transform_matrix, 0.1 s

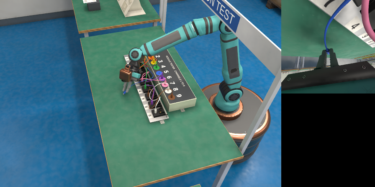R 832 72 843, 41 53 -74, -81 59 -3, 12. Base. Camera 925 1175 1962, -11 -68 -72, -99 17 0
matrix: -0.421 -0.810 0.408 0.832 -0.615 0.585 0.529 0.072 -0.667 -0.028 -0.744 0.843; gripper: 0.012
base: 0.000 0.000 0.000

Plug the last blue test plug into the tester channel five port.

matrix: -0.255 -0.846 0.468 0.819 -0.735 0.484 0.475 0.061 -0.628 -0.223 -0.745 0.911; gripper: 0.000
